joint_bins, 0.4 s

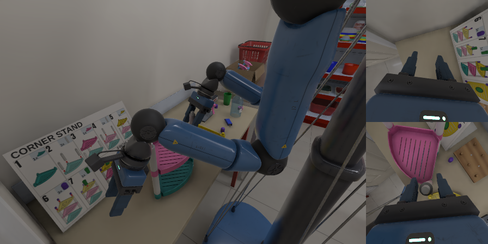R joints -40 -3 123 11 -92 159, 367 86 1065, 22 45 -87, 90 -43 1, 48. L joints 39 -10 128 -12 -90 -159, 345 485 1054, 23 45 -86, 89 -46 0, 48. Torso joints 831. Base. Camera 55 606 1460, 47 -70 -54, -83 -56 0

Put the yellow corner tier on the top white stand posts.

127 130 132 128 122 130 131 128 128 128 128 128 128 130 128 128 128 128
